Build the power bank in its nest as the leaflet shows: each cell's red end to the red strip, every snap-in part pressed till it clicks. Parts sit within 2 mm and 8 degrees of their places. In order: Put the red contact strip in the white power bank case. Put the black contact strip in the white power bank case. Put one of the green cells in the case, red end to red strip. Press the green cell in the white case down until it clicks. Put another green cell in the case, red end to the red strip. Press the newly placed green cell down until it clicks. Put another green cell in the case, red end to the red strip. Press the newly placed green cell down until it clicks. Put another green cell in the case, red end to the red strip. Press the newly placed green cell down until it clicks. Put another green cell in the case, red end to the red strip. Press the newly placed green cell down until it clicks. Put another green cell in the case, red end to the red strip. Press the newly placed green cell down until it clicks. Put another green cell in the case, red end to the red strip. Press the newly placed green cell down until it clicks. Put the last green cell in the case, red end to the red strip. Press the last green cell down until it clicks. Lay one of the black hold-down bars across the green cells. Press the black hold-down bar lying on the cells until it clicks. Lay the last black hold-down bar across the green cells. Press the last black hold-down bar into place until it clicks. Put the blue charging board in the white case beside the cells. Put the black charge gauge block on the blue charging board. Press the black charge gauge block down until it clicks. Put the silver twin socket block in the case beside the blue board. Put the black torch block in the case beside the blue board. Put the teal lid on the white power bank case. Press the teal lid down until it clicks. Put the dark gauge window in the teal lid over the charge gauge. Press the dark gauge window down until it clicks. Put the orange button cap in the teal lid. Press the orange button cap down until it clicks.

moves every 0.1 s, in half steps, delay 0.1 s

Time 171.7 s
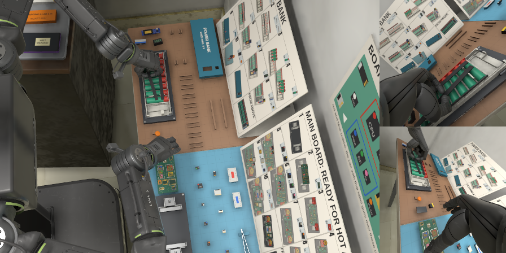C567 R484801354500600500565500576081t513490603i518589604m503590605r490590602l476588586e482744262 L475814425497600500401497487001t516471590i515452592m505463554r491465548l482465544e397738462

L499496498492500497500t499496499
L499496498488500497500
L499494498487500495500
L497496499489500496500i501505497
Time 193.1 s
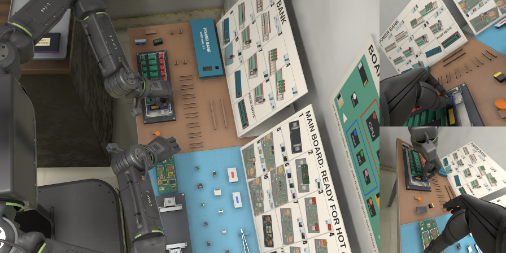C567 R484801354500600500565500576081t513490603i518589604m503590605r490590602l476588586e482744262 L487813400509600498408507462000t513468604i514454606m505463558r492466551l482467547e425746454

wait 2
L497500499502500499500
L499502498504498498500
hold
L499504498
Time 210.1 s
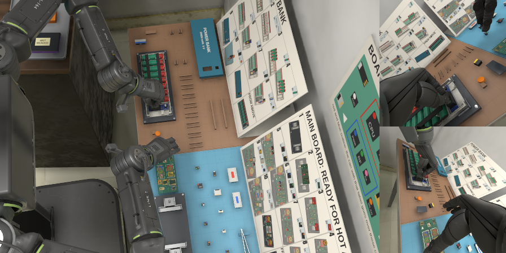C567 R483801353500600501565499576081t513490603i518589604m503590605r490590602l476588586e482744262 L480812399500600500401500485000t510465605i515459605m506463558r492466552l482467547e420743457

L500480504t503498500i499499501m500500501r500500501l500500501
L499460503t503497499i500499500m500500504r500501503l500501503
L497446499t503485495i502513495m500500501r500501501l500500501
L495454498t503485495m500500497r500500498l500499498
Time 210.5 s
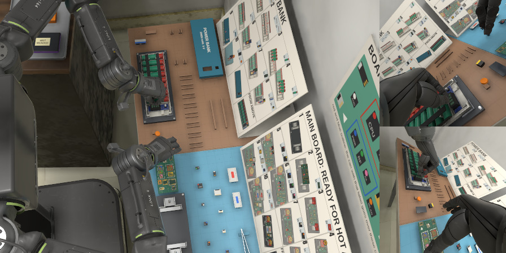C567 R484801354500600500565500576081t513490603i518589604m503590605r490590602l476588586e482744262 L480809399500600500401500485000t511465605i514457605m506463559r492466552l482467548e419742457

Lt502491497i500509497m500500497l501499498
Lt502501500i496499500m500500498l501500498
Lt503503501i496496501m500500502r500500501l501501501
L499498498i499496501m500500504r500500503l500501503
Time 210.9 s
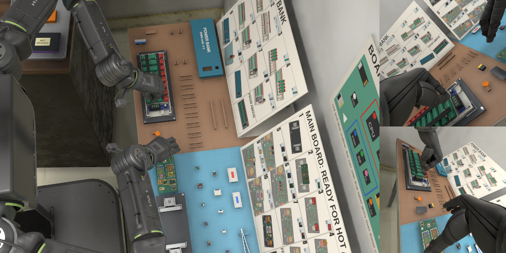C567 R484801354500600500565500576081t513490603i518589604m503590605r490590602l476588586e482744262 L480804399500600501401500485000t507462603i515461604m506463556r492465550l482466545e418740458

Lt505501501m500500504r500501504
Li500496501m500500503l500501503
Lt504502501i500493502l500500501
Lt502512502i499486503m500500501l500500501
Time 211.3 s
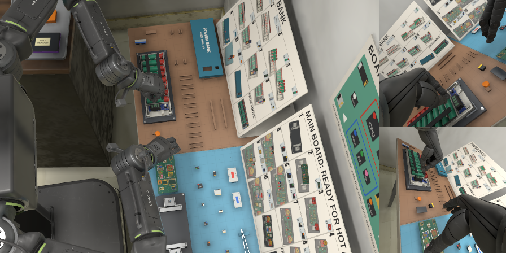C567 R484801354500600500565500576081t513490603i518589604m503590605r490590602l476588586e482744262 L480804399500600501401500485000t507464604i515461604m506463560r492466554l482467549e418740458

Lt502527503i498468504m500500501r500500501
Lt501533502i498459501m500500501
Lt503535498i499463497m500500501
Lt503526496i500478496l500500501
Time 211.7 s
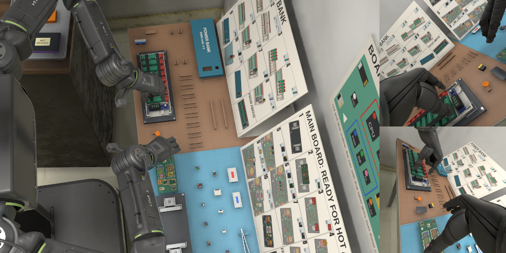C567 R484801354500600500565500576081t513490603i518589604m503590605r490590602l476588586e482744262 L480804399500600501401500485033t509491607i513427608m506463562r492467555l482467549e418740458

Li500489497
hold
Lt501502499i499499499
L498500505t501493501i499505501
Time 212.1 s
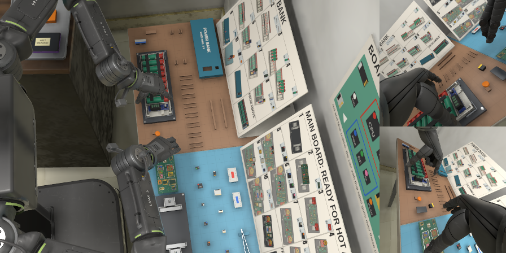C567 R484801354500600500565500576081t513490603i518589604m503590605r490590602l476588586e482744262 L480804399500600501401500485061t512511603i513411604m506463562r492466555l482467550e418740458

L494500520t501490500i499510498
L487502546t500487495i500515490
L478504579t500486488i500514487
L471506607t500489488i501509489
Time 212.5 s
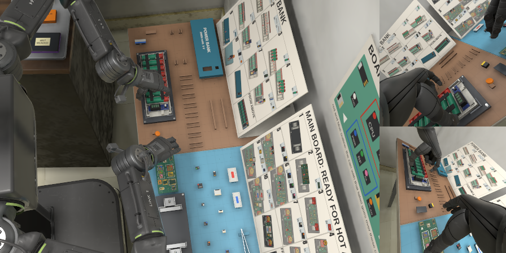C567 R484801354500600500565500576081t513490603i518589604m503590605r490590602l476588586e482744262 L479805404500600501401500485041t513499601i513426599m506463562r492466555l482467550e415740459

L467508625t500496493i500503495
L465510634t500497496i500502499
L464510639500500500500t500498499i500502499l500500499
L464510639t500499499i500501500l500501500
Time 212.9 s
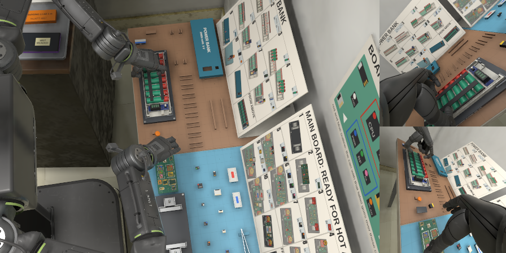C567 R484801354500600500565500576081t513490603i518589604m503590605r490590602l476588586e482744262 L474806423500600500401500485030t513490591i513432591m506463562r492466555l482467550e396738462

L464508639t500498500i500502500
L464508637t500500499i500499500
L464508637i500499500e439492489
L467512625e455496488
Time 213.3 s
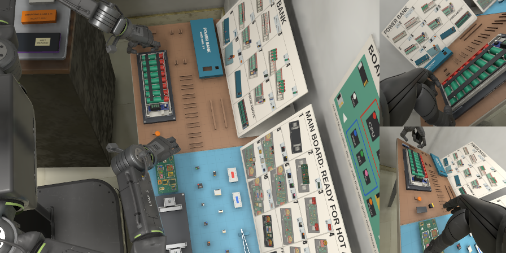C567 R484801354500600500565500576081t513490603i518589604m503590605r490590602l476588586e482744262 L469808446499600500401499486028t513489591i513433591m506463562r492466555l482468550e381735462

L471520602502502499500l500499500
L481528571
L489534541
L493532519500500500500
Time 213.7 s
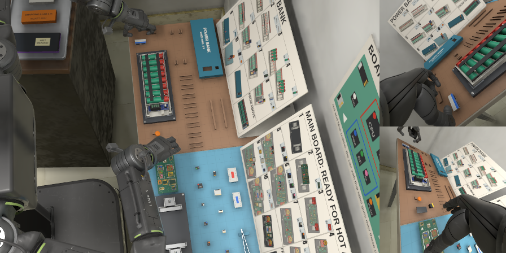C567 R484801354500600500565500576081t513490603i518589604m503590605r490590602l476588586e482744262 L465812462500600500401500486029t513489590i513432591m506463562r492466555l482467550e375735461

hold
hold
hold
hold
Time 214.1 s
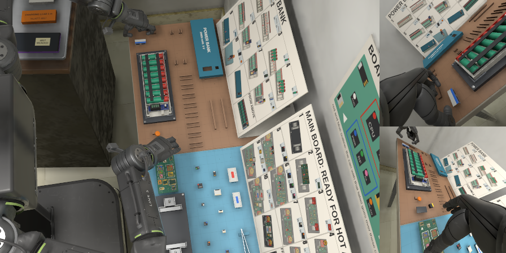C567 R484801354500600500565500576081t513490603i518589604m503590605r490590602l476588586e482744262 L465815463500600500401500486029t513489590i513432591m506463562r492466555l482467550e376735461

L500498491502504499500
L502500486501508497500
L502506486501510497500
L500512491
L500522496
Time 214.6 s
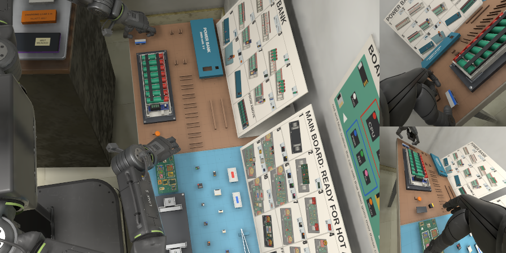C567 R484801354500600500565500576081t513490603i518589604m503590605r490590602l476588586e482744262 L465816462501600500401501490029t513489590i513432591m506463562r492466555l482467550e377735461

L498530496
L498528496
L498518496
L499508498
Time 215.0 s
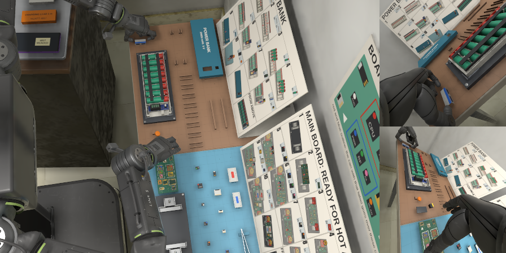C567 R484801354500600500565500576081t513490603i518589604m503590605r490590602l476588586e482744262 L466820461501600500400501491029t513489590i513432591m506463562r492466555l482467550e379736462

hold
hold
hold
Lt500495500i500505500
hold
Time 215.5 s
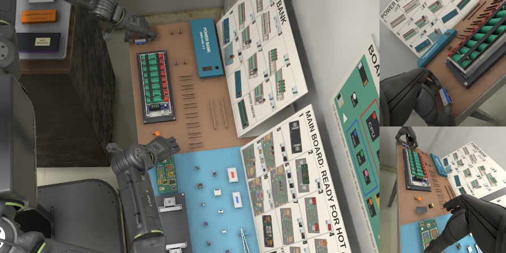C567 R484801354500600500565500576081t513490603i518589604m503590605r490590602l476588586e482744262 L466821462501600500400501491029t513489590i513432591m506463562r492466555l482467550e380736462

hold
Lt501497500i501505500
Li501505500
Li501505500
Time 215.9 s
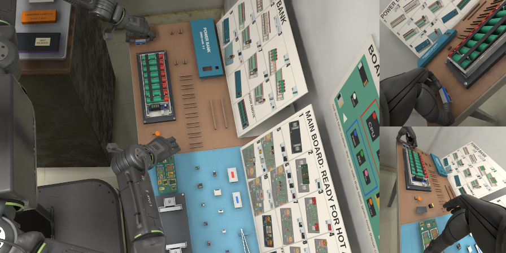C567 R484801354500600500565500576081t513490603i518589604m503590605r490590602l476588586e482744262 L466821462501600500400501491020t513484590i514439591m506463562r492466555l482467550e380736462

Lt500502500i500501500
Lt500500499i500501499m500500498r500499499l501500498
Lm500500497r500500498
Lt500497500i500503500
Lm500500497r499500498l500500498
hold
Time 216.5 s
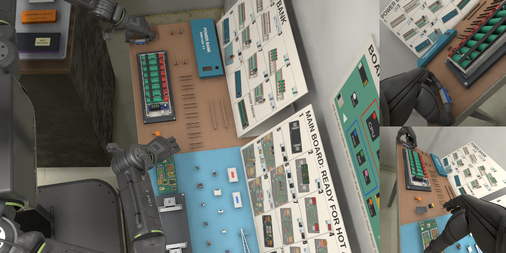C567 R484801354500600500565500576081t513490603i518589604m503590605r490590602l476588586e482744262 L466821462501600500400501491020t514484590i514440591m506463559r492466553l482467548e380736462

Lr500499498
Li501504499l500500499
hold
L499496498
L499490498
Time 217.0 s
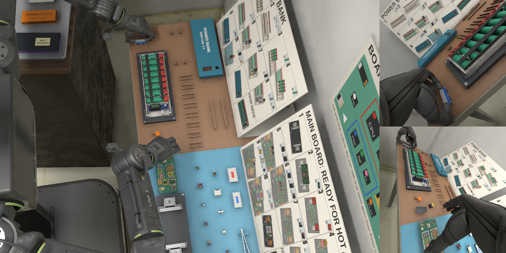C567 R484801354500600500565500576081t513490603i518589604m503590605r490590602l476588586e482744262 L465821462501600500400501491020t514484591i514440592m506463558r492465551l482467547e380736462

L498474496
L498454496
L498436492
L500426482
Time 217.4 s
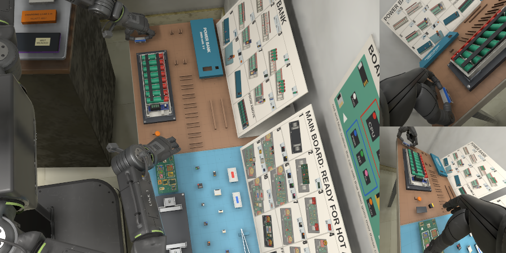C567 R484801354500600500565500576081t513490603i518589604m503590605r490590602l476588586e482744262 L466817461501600500400501491020t514484591i514440592m506463558r492465551l482467546e378735461

L508434456
L518454422500498500500
L526476388
L531490365500496500500
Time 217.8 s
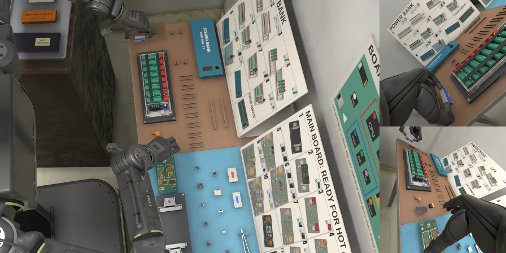C567 R484801354500600500565500576081t513490603i518589604m503590605r490590602l476588586e482744262 L467807454501600500400501490020t514484591i514440592m506463558r492465551l482467546e375734461

L533496351
L535496346
L534496344499498498500e614516507
L534496344
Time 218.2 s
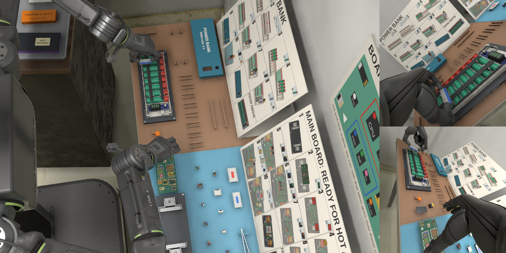C567 R484801354500600500565500576081t513490603i518589604m503590605r490590602l476588586e482744262 L472807431500600500401500489020t514484591i514440592m506463558r492465551l482467546e385736462

L534496344499498498500
L533498347498498501500
L529498362498496501500
L522498389
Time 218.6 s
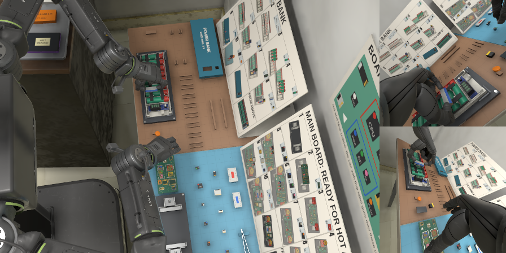C567 R484801354500600500565500576081t513490603i518589604m503590605r490590602l476588586e482744262 L478807407500600500401500488020t514484591i514440592m506463558r492465551l482467546e406739461

L514504422e586514468
L506516457
L501528479
L498540492
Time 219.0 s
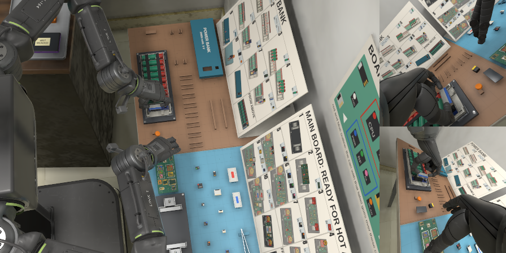C567 R484801354500600500565500576081t513490603i518589604m503590605r490590602l476588586e482744262 L480808395500600500401500486020t514484591i514440592m506463558r492465551l482467546e422742456

L499536498
L499524498
hold
hold
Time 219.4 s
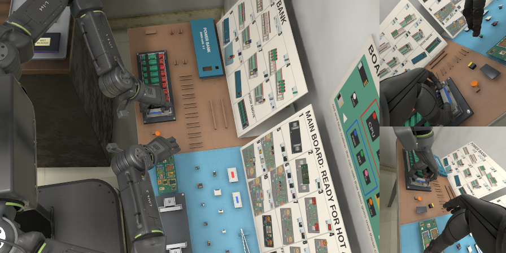C567 R484801354500600500565500576081t513490603i518589604m503590605r490590602l476588586e482744262 L481813395500600500401500486020t514484591i514440592m506463558r492465551l482467546e423744455

hold
L497500499
hold
L497500499496500497500
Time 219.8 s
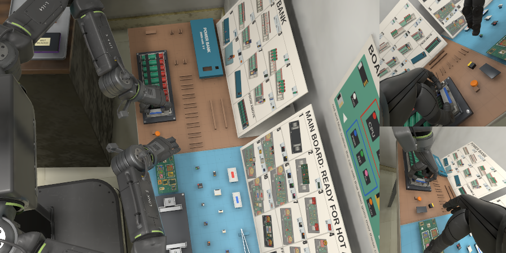C567 R484801354500600500565500576081t513490603i518589604m503590605r490590602l476588586e482744262 L480814395500600500401500486020t514484591i514440592m506463558r492465551l482467546e423745455

L498498501488500497500
L496498502475500494500
L495498504462500494500
L495500504457500494500
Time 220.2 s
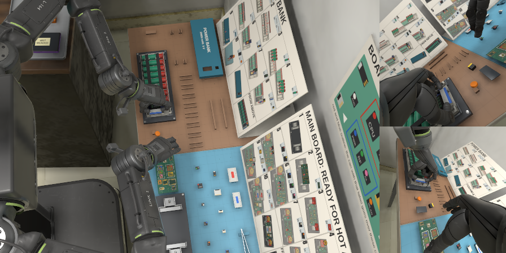C567 R484801354500600500565500576081t513490603i518589604m503590605r490590602l476588586e482744262 L480814395502600492401501486020t514484591i514440592m506463558r492465551l482467546e421745456

L495500504466500494500
L497498504479498497500
L498498501
L499502498
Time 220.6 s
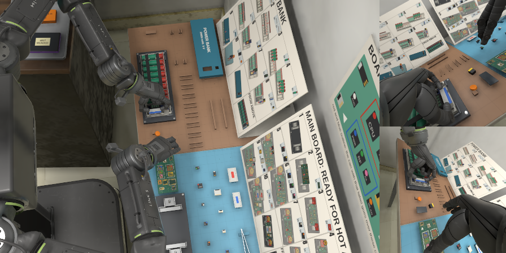C567 R484801354500600500565500576081t513490603i518589604m503590605r490590602l476588586e482744262 L480814395504597474401501486020t514484591i514440592m506463558r492465551l482467546e413744459

L499510498497500499500
L497512499
hold
hold
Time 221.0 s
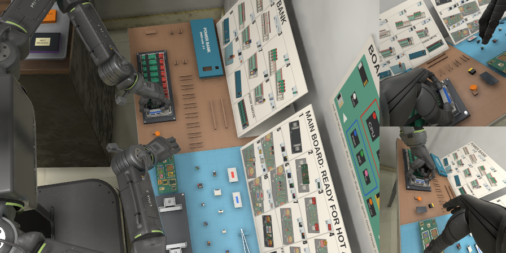C567 R484801354500600500565500576081t513490603i518589604m503590605r490590602l476588586e482744262 L480815395505596473401501486020t514484591i514441591m506463558r492465551l482467546e412745459

hold
hold
hold
L497500495503500501500
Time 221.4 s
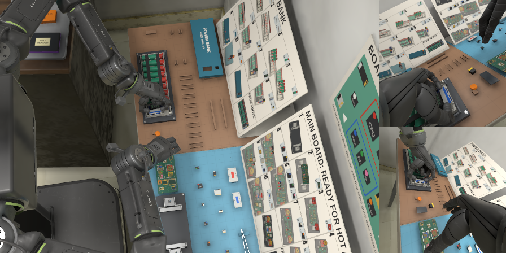C567 R484801354500600500565500576081t513490603i518589604m503590605r490590602l476588586e482744262 L480815395505596473401501486020t514484592i514441591m506463558r492465551l482467546e412745459

L497500493513500505500
L498500492524500508500
L497502490532502511500e556498482
L500502491536502511500
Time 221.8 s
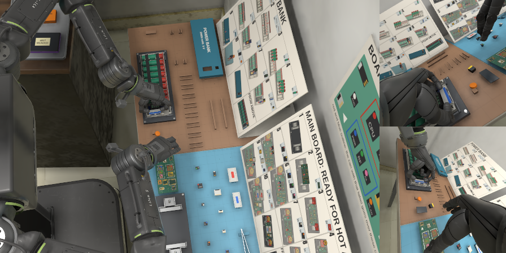C567 R484801354500600500565500576081t513490603i518589604m503590605r490590602l476588586e482744262 L480816395503598480401500485020t514484591i514440592m506463558r492465551l482467546e414745459

L500500491539502512500
L501500493538500511500
L499498494528500509500
L498498496
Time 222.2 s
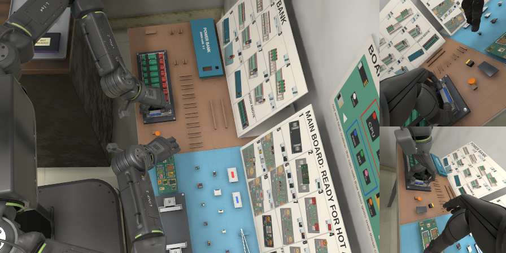C567 R484801354500600500565500576081t513490603i518589604m503590605r490590602l476588586e482744262 L480816394497600500401496486020t514484591i514440592m506463558r492465551l482467546e423745455

hold
hold
hold
hold
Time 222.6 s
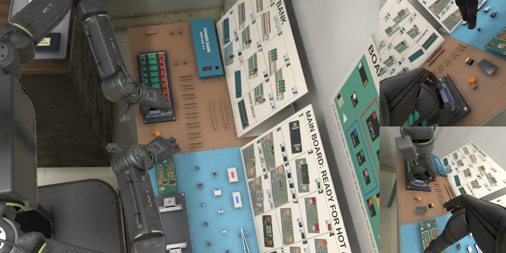C567 R484801354500600500565500576081t513490603i518589604m503590605r490590602l476588586e482744262 L480816394495600504401496486020t514484591i514440592m506463558r492465551l482467546e427745453

L499500498501502497500
L498502496
L496504497502502495500
L496504497501502493500
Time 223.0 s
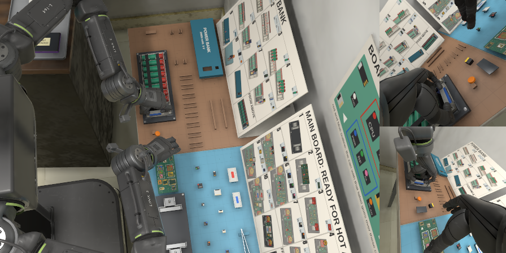C567 R484801354500600500565500576081t513490603i518589604m503590605r490590602l476588586e482744262 L480816394496600505401497486020t514484591i514440592m506463558r492465551l482467546e427746453

hold
Li500502500
L499502498t500499500i500501500
Lt500501500i500499500
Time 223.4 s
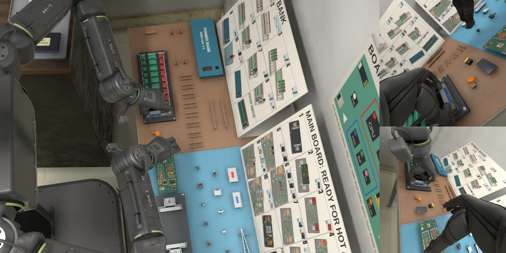C567 R484801354500600500565500576081t513490603i518589604m503590605r490590602l476588586e482744262 L480817394499600505401500487020t514484591i514440592m506463558r492465551l482467546e426746453

Lt500502500
Lt500503500i500497501
Lt500503500i500496501
Lt499505500i499492501m500500501r500500501l500500501
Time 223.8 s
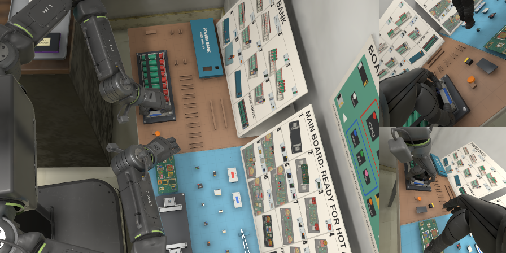C567 R484801354500600500565500576081t513490603i518589604m503590605r490590602l476588586e482744262 L480817394499600505401500487021t514485591i514440591m506463558r492465551l482467546e426746453

Lt498505500i498492501m500500503r500500502
Lt498504499i498492500m500500504r500501502l500501502
Lt499502499r500501502
Lr500500502l500500501
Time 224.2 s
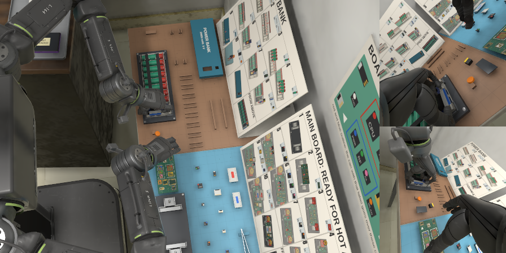C567 R484801354500600500565500576081t513490603i518589604m503590605r490590602l476588586e482744262 L480817394499600505401500487029t512490591i513433591m506463561r492466553l482467548e426746453

L498496501i500500501m500500501r500500502l501500501
L497492499t500500499i500503500
Ll500500501
Lt501498500
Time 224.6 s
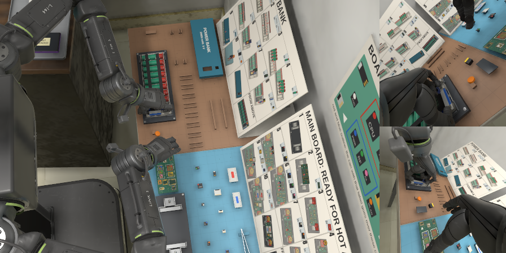C567 R484801354500600500565500576081t513490603i518589604m503590605r490590602l476588586e482744262 L480816394499600505401499487029t512490591i513432592m506463562r492466555l482468549e426746454

L499496498i500501500
hold
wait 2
R507498483500494500500 L498476496500494500500
R519500466500486500500 L501458493500486500500t500497500i500503500
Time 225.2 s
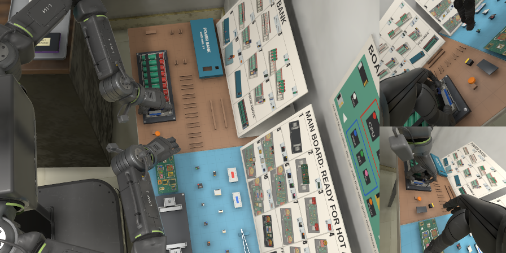C567 R484801354500600500565500576081t513490603i518589604m503590605r490590602l476588586e482744262 L480816394499600505401499487027t513488591i513434591m506463562r492466555l482467550e426746454

R534502442500474500500 L506456484500468500500t501495500i501505500e539482484
R545502423500466500500 L509470473498454501500e586442457
R555502407500460500500 L512484465498440501500i501505500
R566502393500454500500 L516492464500424500500i500504500e656352372
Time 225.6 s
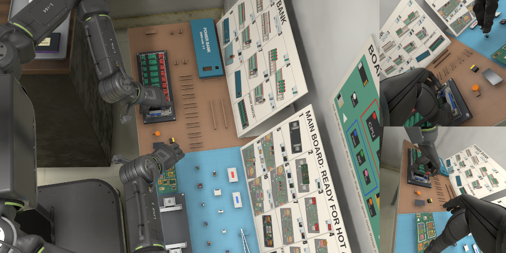C567 R488801347500600500556500583081t513490603i518589604m503590605r490590602l476588586e480741253 L481810392498600504404499474021t514484591i514438591m506463562r492466555l482467550e431743451

R568502392502452499500 L519492466502408499500t500499500e651348339
R561498409504460498500 L523492469503398496500t500498500i500502500e627370326
R544496435504472498500 L523490469505394496500e595408333
R523496465 L522494463503394496500t500498499i501503499e571446351
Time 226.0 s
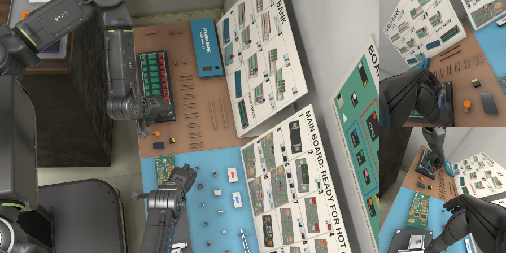C567 R498802330500600500534500594081t513490603i518589604m503590605r490590602l476588586e473734240 L484810386496600500424498435017t514482591i514442591m506463562r492466555l482467550e454722430

L520496459503396496500t500498500i500500501e552468369
R503498496 L520498457501396497500t500498499i500502499e540482379
L519500456501398497500t500499500i499499500e531492392
L519508456501402497500i500499500e524500398
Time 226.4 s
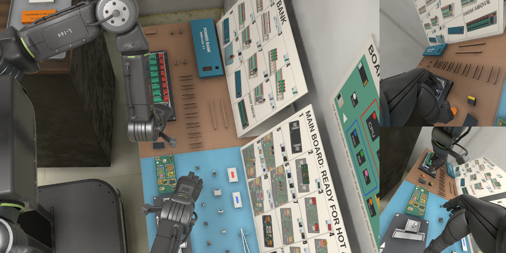C567 R501802326500600501528499596081t513490603i518589604m503590605r490590602l476588586e471733238 L487809380498600500472500404014t514480590i514443592m506463562r492466555l482467550e463715408

L514518460501414497500e517492383
L510530471501434497500e512496390
L508532480499458498500e506500415
L505524491499478498500
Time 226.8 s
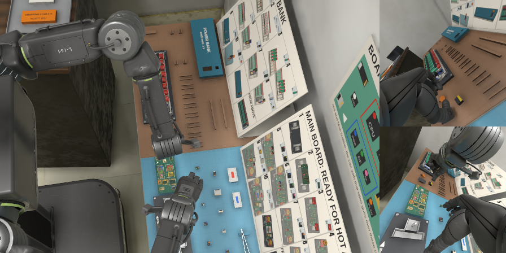C567 R501802326500600501528499596081t513490603i518589604m503590605r490590602l476588586e471732238 L490812373499600501521501402014t514479590i514442592m506463562r492466555l482467550e466714391

hold
hold
hold
hold
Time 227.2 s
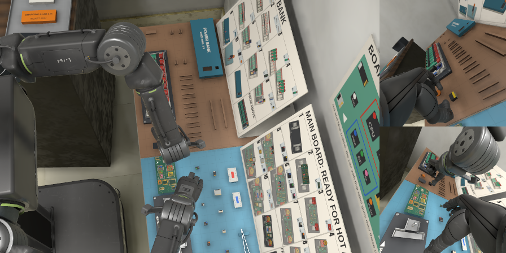C567 R501802326500600501528499596081t513490603i518589604m503590605r490590602l476588586e471733238 L491815372500600500531500405014t514479590i514442592m506463562r492466555l482467550e467714385

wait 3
L497498504
R495500504
L497498504
hold
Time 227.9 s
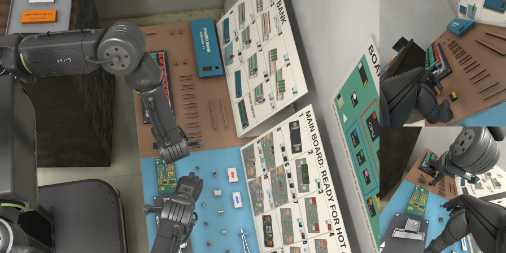C567 R501802326500600501528499596081t513490603i518589604m503590605r490590602l476588586e471733238 L491815372500600500530500405014t514479590i514442592m506463562r492466555l482467550e467714385

R496498502
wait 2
L503500505500504500500
L509500509499506498500e502510514
L509506509499506498500e504518518
L505512506e505524520
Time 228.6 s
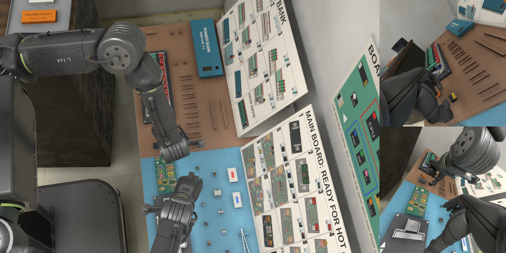C567 R501802326500600501528499596081t513490603i518589604m503590605r490590602l476588586e471733238 L492815373500600500528500404014t514479590i514442592m506463562r492466555l482467550e467715386

L500522504e506530513
L498528501
L498526501
L498520501
